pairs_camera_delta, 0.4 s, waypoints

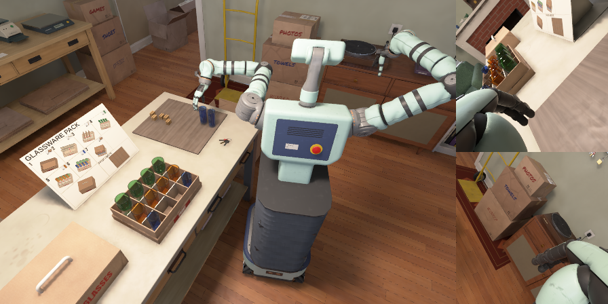R 718 -396 1241, 1 70 71, 17 -70 69, 81, tips 13 -10 103, 18 89 104, 3 90 105. L -155 -257 1406, 1 71 71, 43 -64 64, 69, tips 12 2 105, 18 -80 105, 3 -80 106. Base. Camera 1768, -1 -70 -71

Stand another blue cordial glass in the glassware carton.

R: position x=+0 y=+0 z=+0 rotation rx=+0.1 ry=+0.0 rz=-0.1 | L: position x=+9 y=-8 z=+56 rotation rx=+0.7 ry=+1.9 rz=+1.3 grip=-1 thumb thumb_x=+0 thumb_y=+0 thumb_z=+0 index index_x=+0 index_y=+0 index_z=+0 middle middle_x=+0 middle_y=+0 middle_z=+0 | base forward=+1 left=-1 turn_left=+0.0
